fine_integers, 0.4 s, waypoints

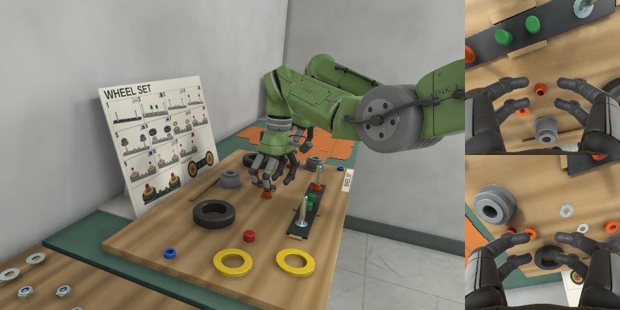R 427 -321 86, 22 -2 -98, 25 97 3, 34, tips 18 -25 131, 18 25 130, -18 25 131, -18 -25 131. L 422 -101 57, -1 1 -100, 35 94 0, 39, tips 18 28 131, 18 -27 131, -18 -27 130, -18 27 130. Base. Camera 246 611 387, 36 -87 -33, -92 -39 4
42679,-32054,8564,3691,28981,98,3390,1845,-2486,13084,1842,2504,13032,-1842,2480,13093,-1842,-2492,13076,42164,-10118,5688,-5599,-30846,-77,3929,1842,2800,13079,1842,-2729,13054,-1842,-2736,13030,-1842,2719,13037,0,0,0

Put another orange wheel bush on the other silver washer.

36649,-38207,8380,5386,30663,22,3513,1845,-2462,13072,1842,2536,13013,-1842,2507,13104,-1842,-2426,13084,42263,-10826,4525,-5604,-30820,-114,3927,1842,2795,13079,1842,-2739,13046,-1842,-2687,13011,-1842,2710,13019,-10,-57,-4
